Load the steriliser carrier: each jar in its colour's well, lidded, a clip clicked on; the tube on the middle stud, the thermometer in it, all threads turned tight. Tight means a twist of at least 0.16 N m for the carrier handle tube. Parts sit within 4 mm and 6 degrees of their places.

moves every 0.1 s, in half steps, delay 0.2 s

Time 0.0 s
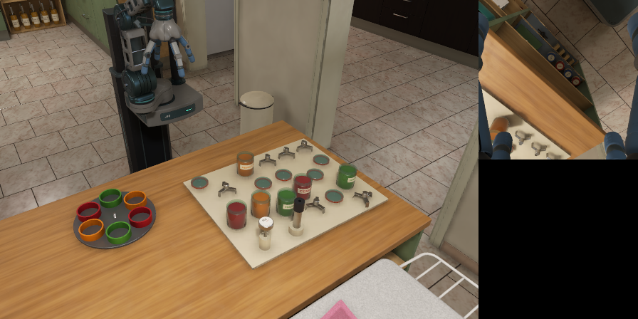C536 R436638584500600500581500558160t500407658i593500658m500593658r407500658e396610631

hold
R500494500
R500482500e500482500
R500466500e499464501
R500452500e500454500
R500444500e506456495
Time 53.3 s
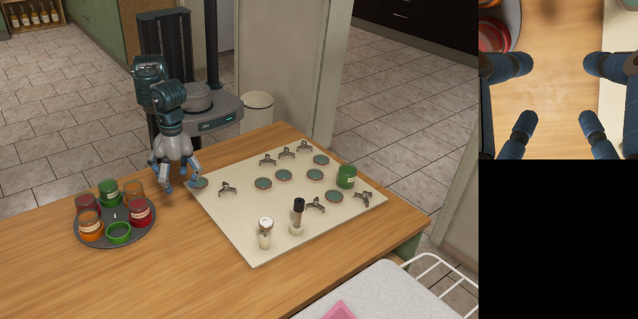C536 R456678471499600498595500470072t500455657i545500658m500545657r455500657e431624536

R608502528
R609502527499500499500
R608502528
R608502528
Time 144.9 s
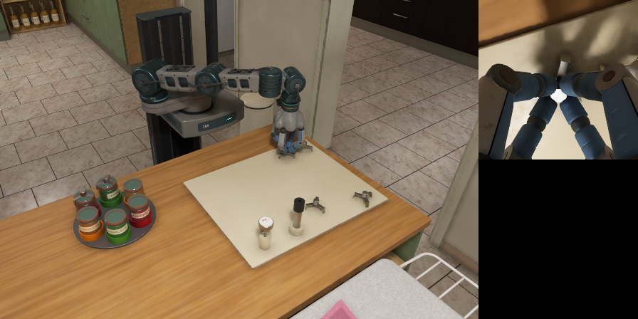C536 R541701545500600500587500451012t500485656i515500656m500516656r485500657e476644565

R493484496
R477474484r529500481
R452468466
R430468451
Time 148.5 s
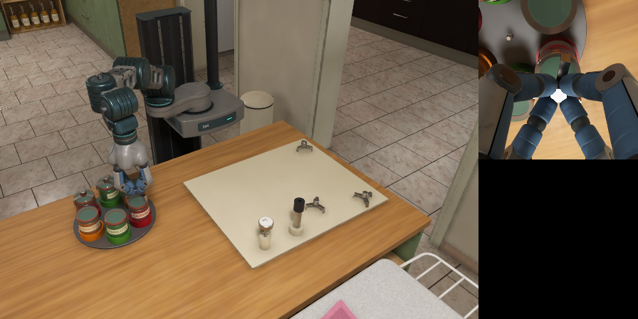C536 R425679463500600500587500451011t500485656i515500656m500516656r485500656e418623529

R501530501
R501528501
R500524500
R501524501
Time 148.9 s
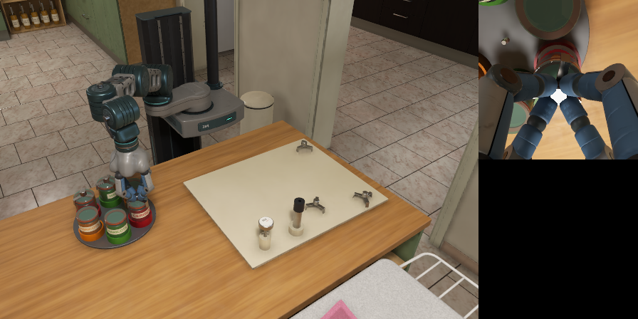C536 R425686463500600500587500451011t500485656i515500656m500516656r485500656e416629529

R500526500
R501528499
hold
hold
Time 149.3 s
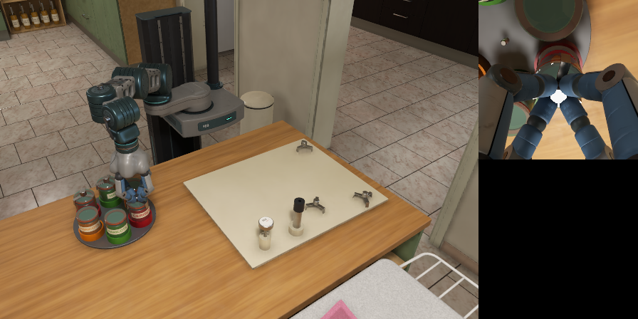C536 R425686463500600498587499451011t500485656i515500656m500516656r485500656e415631529

R501516499
R501506499
R503496500
R501488501
R501488501
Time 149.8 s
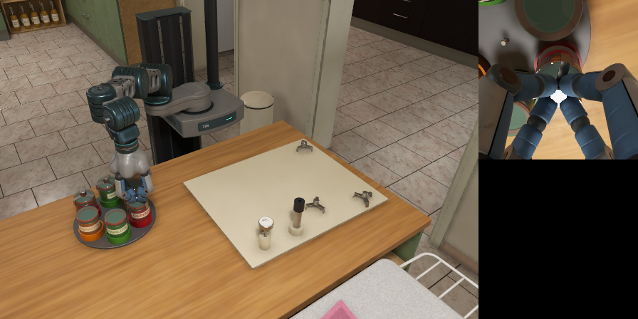C536 R425686463500600499587500451011t500485656i515500656m500516656r485500656e416631529

R500490500
hold
hold
hold
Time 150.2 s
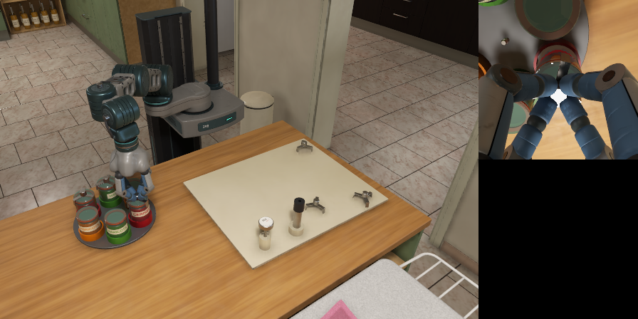C536 R425685463500600500587500451011t500485656i515500656m500516656r485500656e416629529

hold
R500504500
R500510500t500514492i478500486m500478486r523500486
R500510500t500505498i492500496m500492496r508500496
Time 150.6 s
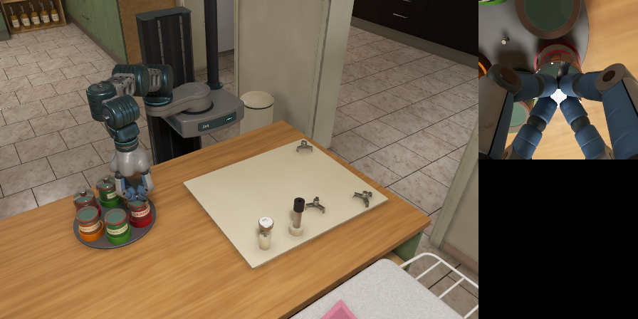C536 R425685463500600500587500451011t500485656i515500656m500516656r485500656e416629529

Rt500499500i501500500m500501500r499500500
Rt500497500i503500500m500503500r497500500
R500504500t500495500i505500500m500505500r495500500
Rt500491500i508500500m500508500r491500500
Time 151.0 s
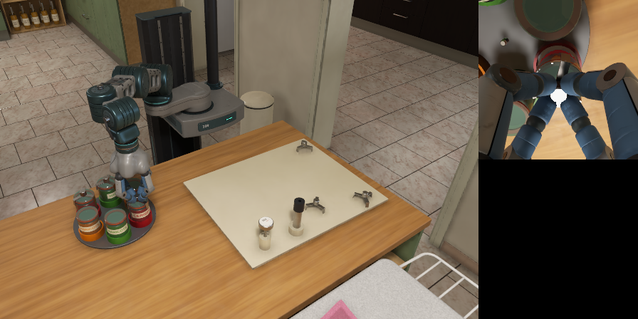C536 R425686463500600500587500451015t500484656i517500657m500517657r483500657e416630528

Rt500492501i507500501m500507501
Rt500495501r492500501
R503492500m500503501r496500501
R506476500m500503501r499500500
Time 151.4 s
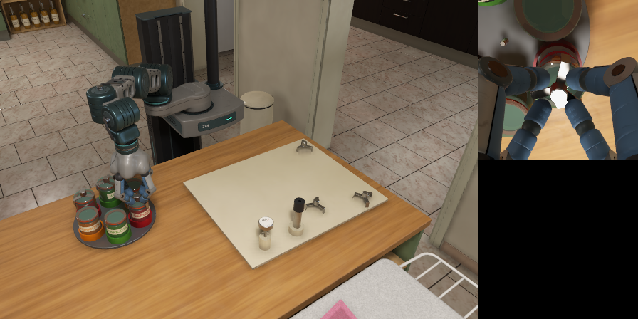C536 R425687463500600500587500451030t500475657i525500657m500524656r475500657e416630529

R527466502500494500500r501500500
R561468506500488500500
R593480509500488500500
R609490511
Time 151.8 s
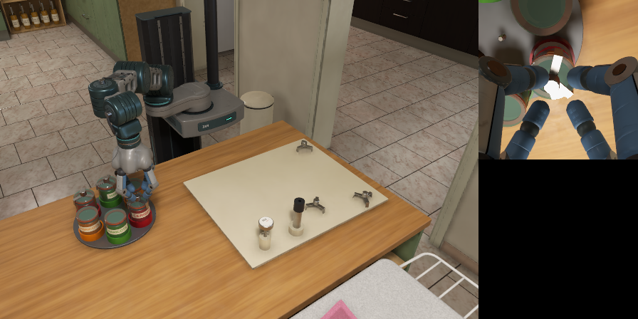C536 R427683464500600500588500452033t500474657i525500657m500526657r473500657e418626529

R614498511500498500500
R614502511
R611504511500498500500
R611504511
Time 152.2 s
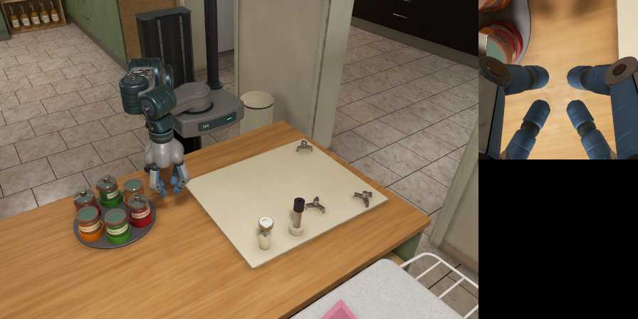C536 R448680465500600500590500457033t500474657i525500657m500526657r474500657e428624529

R613504513
R614504511499498499500
R614506511
R613506510497500500500
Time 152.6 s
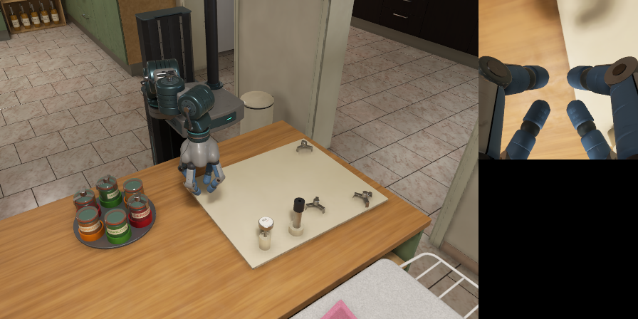C536 R475681468500600500591500458033t500474657i525500657m500526657r474500657e442625528

R613504510
R611504511
R611504511499500499500
R614504511
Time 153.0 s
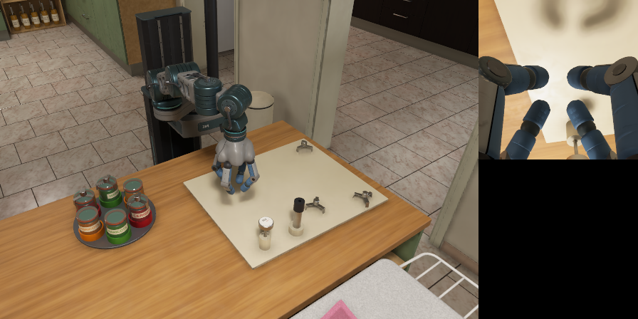C536 R495682470500600499591499458033t500474657i526500657m500526657r474500657e456627526

R614504511
R614506511499500499500
R611506511497502497500
R611506511
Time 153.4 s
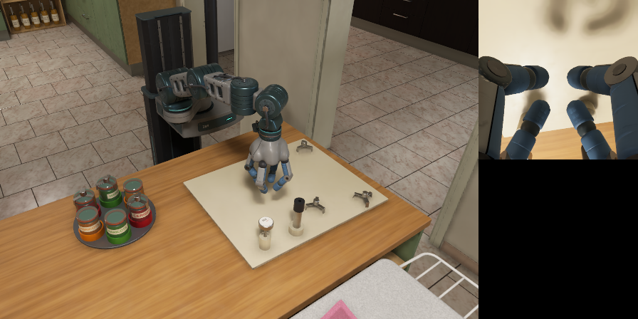C536 R519683472501600499591499458033t500474657i526500657m500526657r474500657e473628526

R610508510497504500500
R609510508497504500500
R592512508
R566514504499498499500
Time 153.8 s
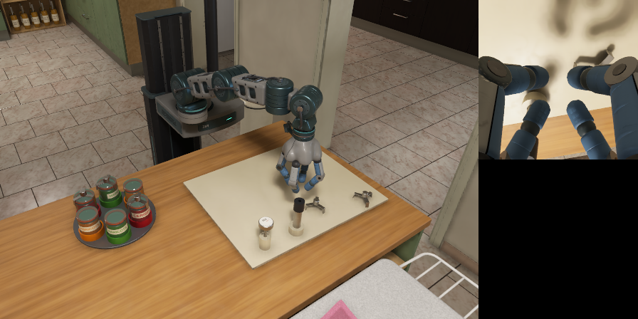C536 R545685475501600498590498456033t500474657i526500657m500526657r474500657e492630527

R540512501
hold
R503500497
hold
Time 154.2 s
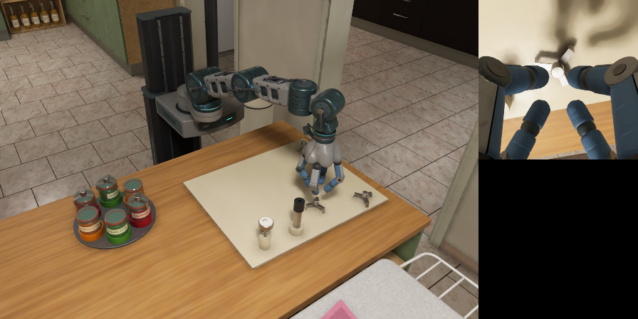C536 R557688476502600498590497457033t500474657i526500657m500526657r474500657e507632530

hold
R499522499
R497546497
R496560498
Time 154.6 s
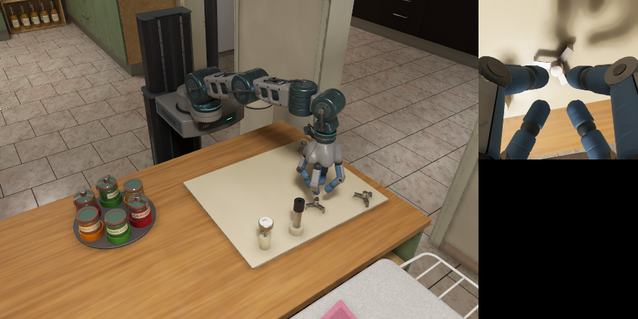C536 R557688476502600497590497457033t500474657i526500657m500526657r474500657e508634530

R500554500t500506500i495500500m500494500r505500500
R501538501t500512500i488500500m500488500r511500500
R500522500t500511500m500488500r511500500
R500510500t500505498i492500497m500492497r508500497
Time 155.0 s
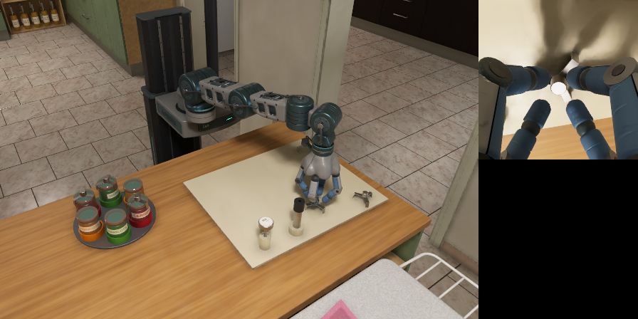C536 R557699476502600497590497457027t500477657i523500657m500524657r477500657e505645527

Rt500510494i484500491m500483491r516500491
R500504500t500517489i474500483m500473482r526500483
Rt500519489i471500481m500471480r529500481
Rt500518489r528500482
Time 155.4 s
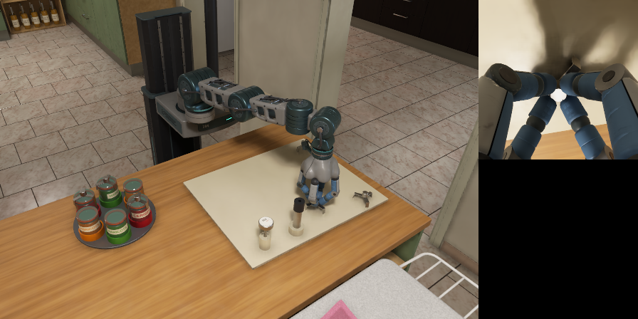C536 R557701476502600497590497457012t500485656i516500656m500516657r484500656e505647526

R497494500
R490486501m500472481
R472474502500504500500t500517490
R445468502500508500500
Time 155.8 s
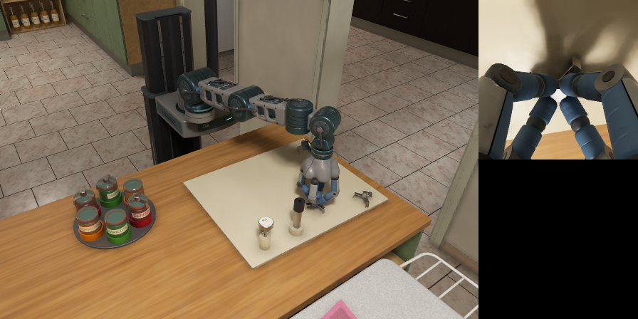C536 R557700476502600497590497457011t500485656i515500656m500516656r485500656e505647526

R418466503
R399470503500500500500
R391472506500494500500
R388476506503494500500
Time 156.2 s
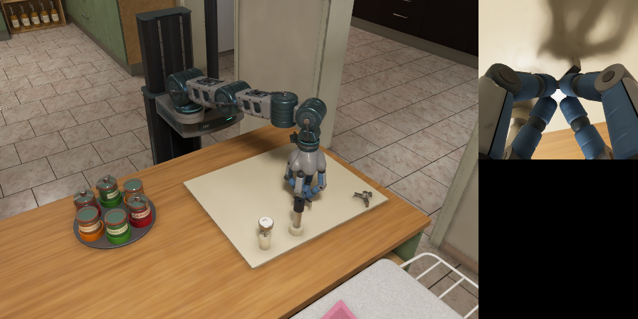C536 R544694476502600496589497454011t500485656i515500656m500516656r485500656e494643526

R388480506503494500500
R388480506503494500500
R388482506
R387480504503496500500
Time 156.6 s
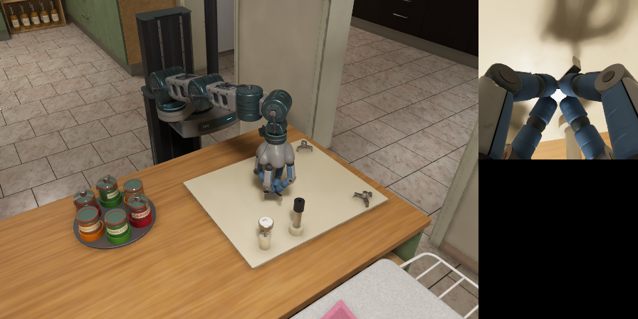C536 R524690477502600496590496457011t500485656i515500656m500516656r485500656e474637528

R387480504503496500500
R388480506
R388482506
R388482506501498501500
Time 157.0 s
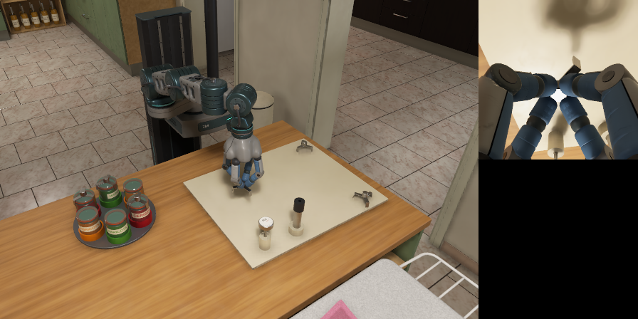C536 R498685478502600496591496460011t500485656i515500656m500516656r485500656e456632532

R387480504
R388480506
R389480505
R389482505
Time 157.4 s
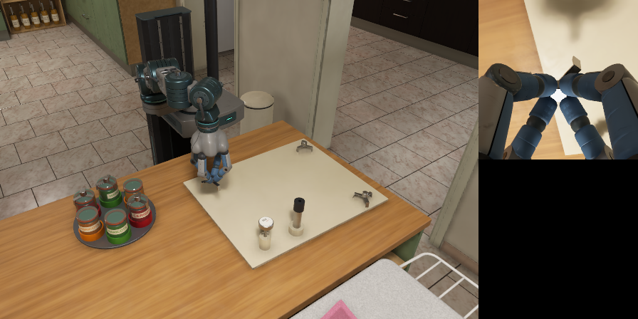C536 R475681479502600496592497461011t500485656i515500656m500516656r485500656e440628537

R388482503
R389482505
R389482505
R388486506
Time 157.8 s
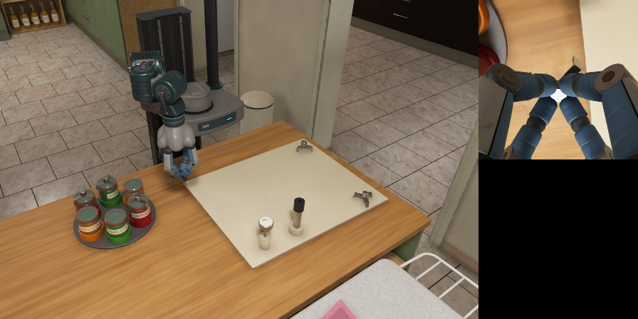C536 R452677480502600497592497461011t500485656i515500656m500516656r485500656e426623541

R389492505
R395500505
R414510504
R442522502500504500500
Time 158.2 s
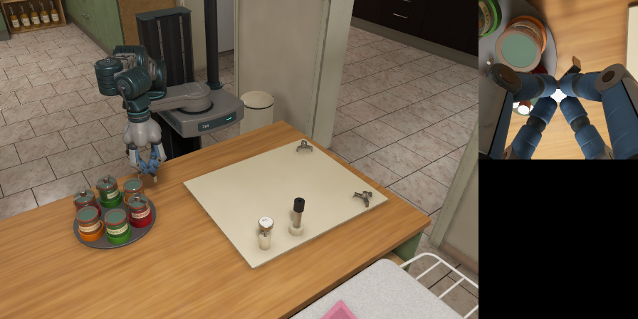C536 R429675482502600497592497461011t500485656i515500656m500516656r485500656e414620545

R470522500
R490514501
hold
hold
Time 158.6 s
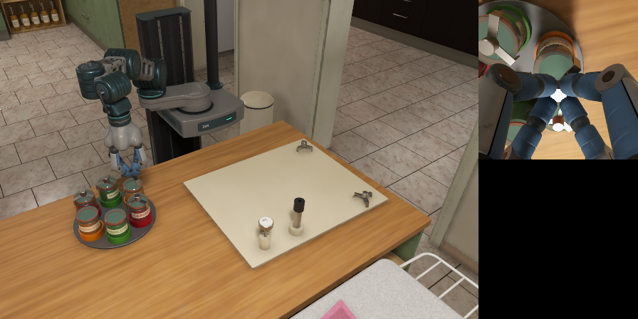C536 R418679482502600497591496459011t500485656i515500656m500516656r485500656e407623546

hold
R499506499
R499516499
R499526499
R500530500
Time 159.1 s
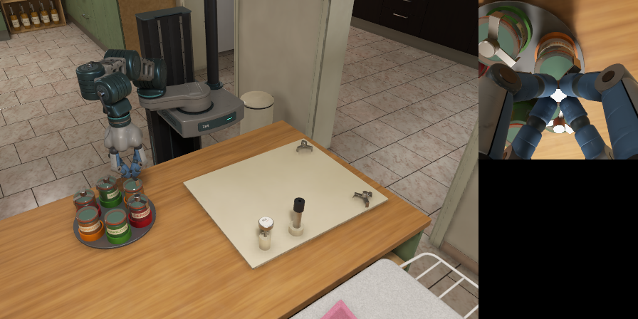C536 R418679482502600497591497459011t500485656i515500656m500516656r485500656e407624546

R499530501
R501526501
R500524500
R500524500
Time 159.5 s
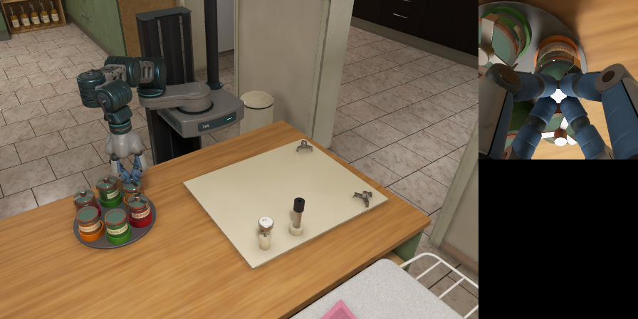C536 R418685482502600497591497459011t500485656i515500656m500516656r485500656e406630546

R500526500
R500528500
hold
hold
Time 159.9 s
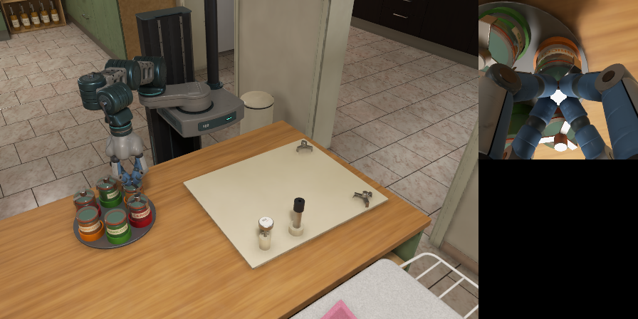C536 R418686482502600496591496459011t500485655i515500656m500515656r485500656e406632546

R501514499
R501504499
R500494500
R500486500
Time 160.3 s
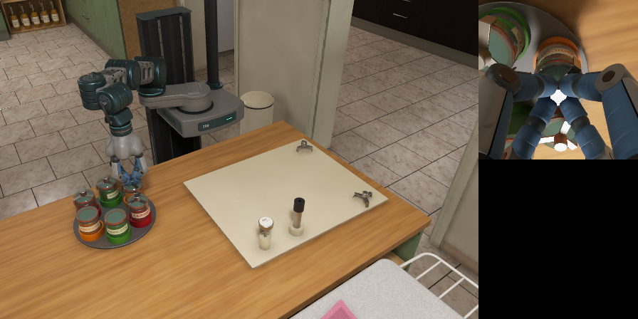C536 R418686482502600496591497459011t500485655i515500656m500515656r485500656e406632546

hold
hold
R500496500
hold
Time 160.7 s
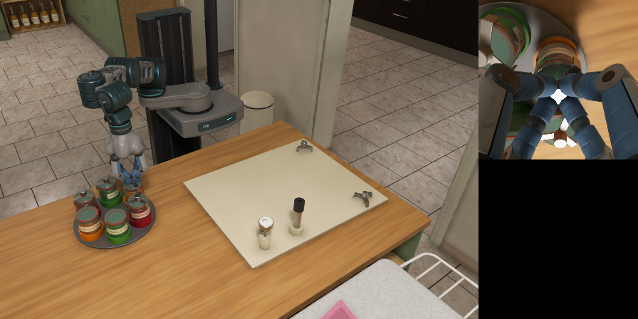C536 R418685482502600497591497459011t500485655i515500656m500516656r485500656e406630546

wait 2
R500504500
R500510500t500513493i478500487m500478487r522500487
R500510500t500505498i492500496m500492496r508500496
Rt500499500i501500500m500501500r499500500
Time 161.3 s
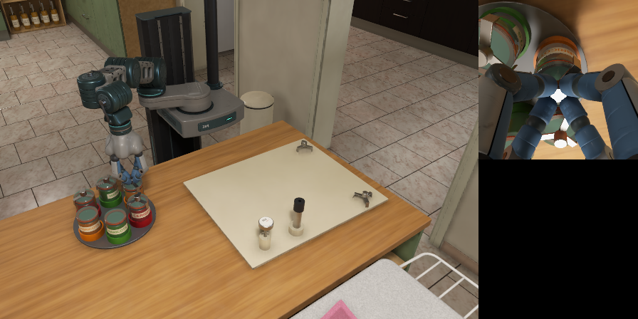C536 R418685482502600497591497459011t500485655i515500656m500516656r485500656e406630546

Rt500497500i503500500m500503500r497500500
Rt500495500i505500500m500505500r495500500
Rt500492500i508500500m500508500r492500500
Rt500492501i508500501m500507501r493500501
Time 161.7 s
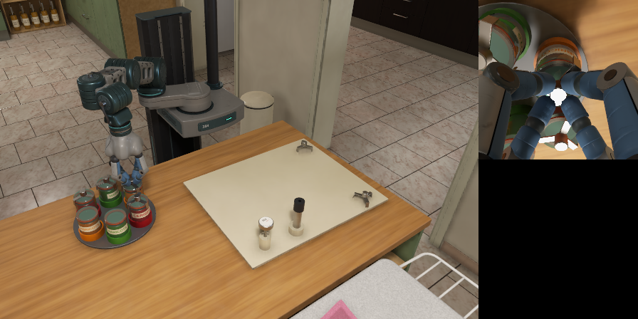C536 R417686482502600497591497459017t500482656i518500657m500518656r482500656e406631546

Rt500495501i505500501
R501490501
R506474503
R526466514500496500500
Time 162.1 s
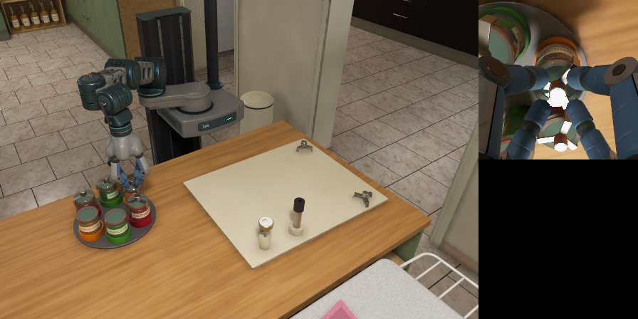C536 R418686482502600497591497459032t500474657i525500657m500525657r475500657e406631545

R558470530500490500500
R583480545501490501500
R599490553501500501500
R603498555503506500500
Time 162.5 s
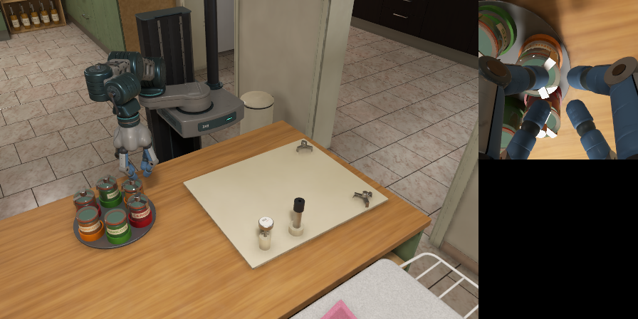C536 R426680486502600497593497463032t500474657i525500657m500525657r475500657e409626548

R603502555503508500500
R603504555501506501500
R603506555501506501500
R604504556
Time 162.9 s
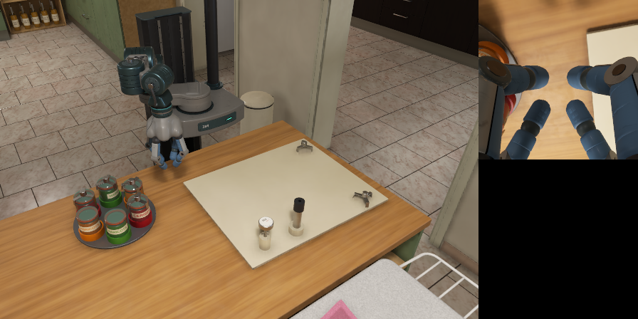C536 R447679497501600497592498460032t500474657i525500657m500525657r475500657e419625555

R603504555503502500500
R603506555501502501500
R603506555
R603504555
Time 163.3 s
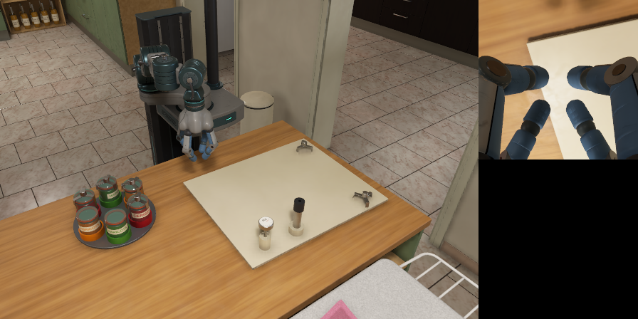C536 R468680509500600498591499457032t500474657i525500657m500525657r475500657e430626560

R603504555
R601506553500498500500
R603506555
R603504555499498501500
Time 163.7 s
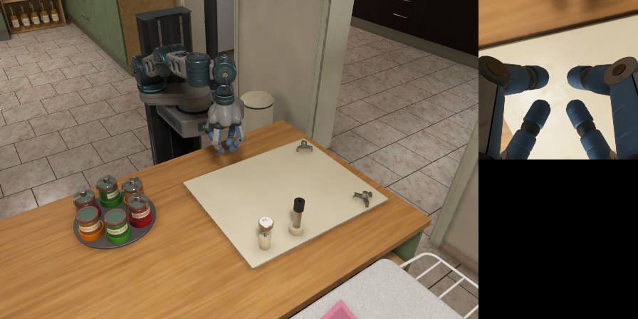C536 R487681518499600498590500457032t500474657i525500657m500525657r475500657e442627564

R603504555497496500500
R603504555
R601504553497498500500
R601504553
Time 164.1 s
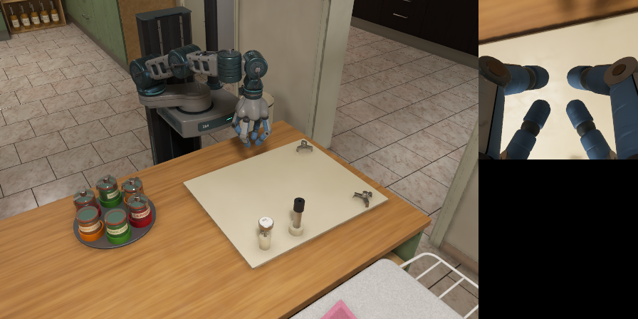C536 R511682531498600496591500459032t500474657i525500657m500525657r475500657e454628566

R603504555
R603506555499502499500
R601506553496502498500
R600508552496504498500
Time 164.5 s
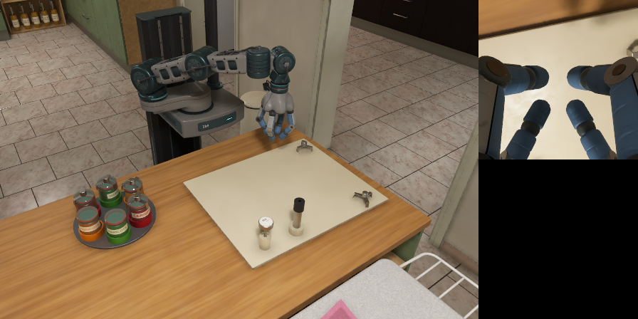C536 R532683542497600496591501459032t500474657i525500657m500525657r475500657e468630566

R597510552496504498500
R585514544
R563518532499498499500
R535514517500496497500
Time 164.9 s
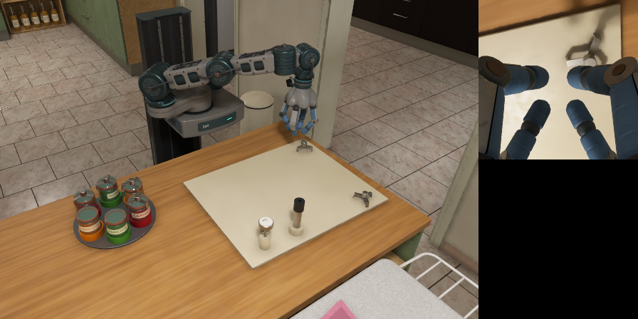C536 R550685552497600494590500457032t500474657i525500657m500525657r475500657e485635567

R514506506500496497500
hold
hold
hold
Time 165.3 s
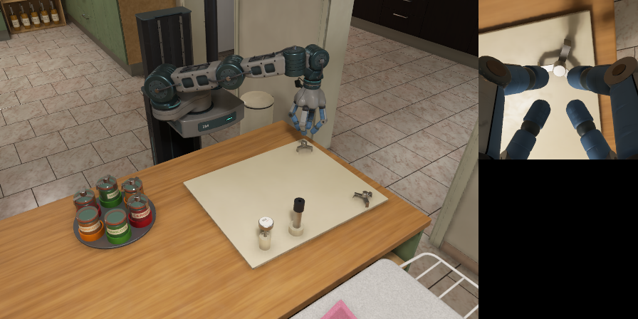C536 R559687557498600494591499458032t500474657i525500657m500525657r475500657e492638567

hold
R499524499
R499546499
R499558499
R500552500t500505500i494500500m500494500r505500500e506542492
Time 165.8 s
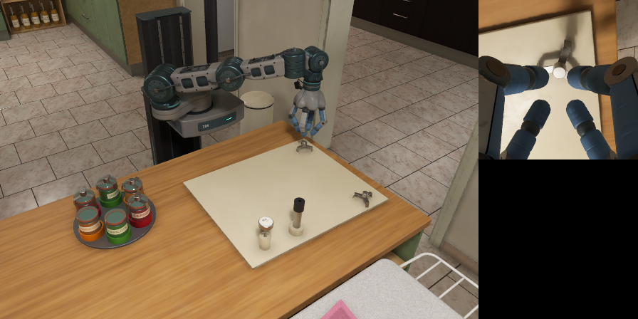C536 R559691557498600494591499459032t500474657i525500657m500525657r475500657e492640567

R500540500t500511500i488500500m500488500r511500500e506526489
R501524499500500500500t500511500r511500500e504516493
Rt500503499i495500498m500495498r505500498e502504496
Rt500508495i485500492m500486492r514500492
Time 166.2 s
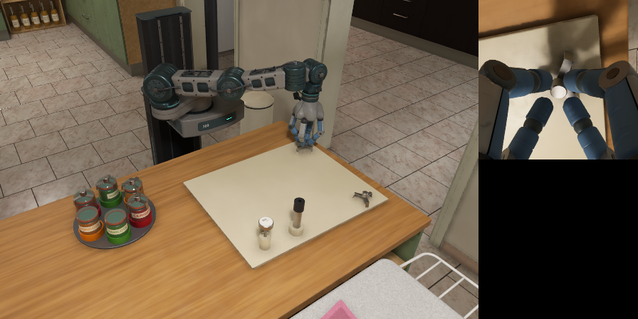C536 R559699556498600493591499459023t500479657i521500658m500521658r479500657e493649566

Rt500516490i475500483m500474483r525500484
Rt500519489i470500480m500470480r529500481
Rm500471481
R496494498
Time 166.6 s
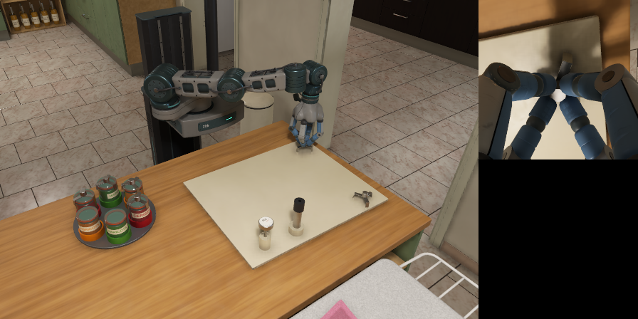C536 R559701556498600493591499459012t500484656i515500656m500515656r484500656e494649565

R492484494500502500500
R474474481500508500500
R450468461500514500500
R428466447500514500500
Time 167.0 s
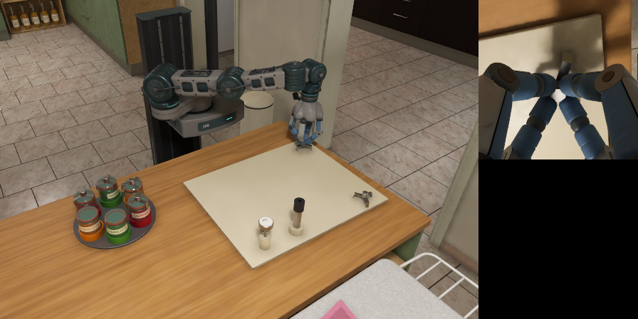C536 R558699556498600493591499458011t500484656i515500656m500515656r485500656e493648565

R414470438500510500500
R410476433
R408478430501504501500
R406478429501504501500
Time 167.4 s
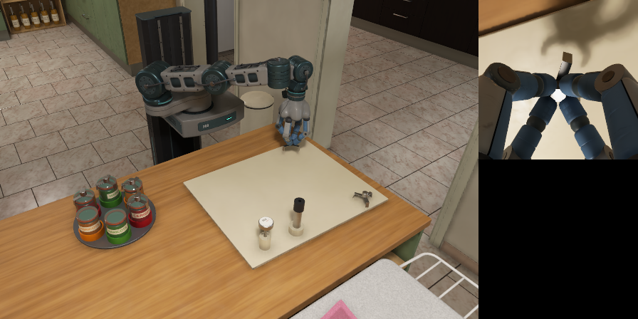C536 R543692544498600493587498450011t500484656i515500656m500515656r485500656e481642563

R405480430501504501500
R405482430501504501500
R408482430500506500500
R406482429499506501500
